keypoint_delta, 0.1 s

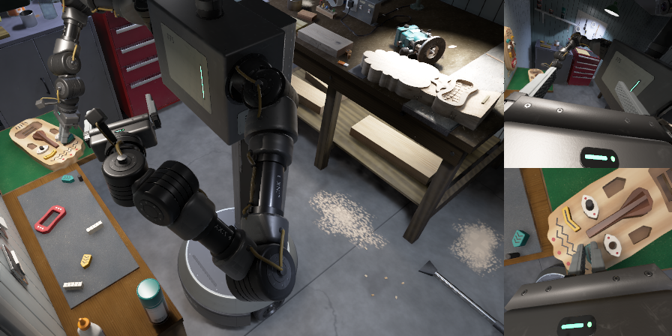R -692 993 1062, -34 90 -27, -62 0 79, 12. L -264 507 629, -30 7 95, 95 -12 30, 110. Base. Camera 1056, 0 74 68, 100 0 0

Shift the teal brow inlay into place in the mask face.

R502501500495501507508501488 L500500500
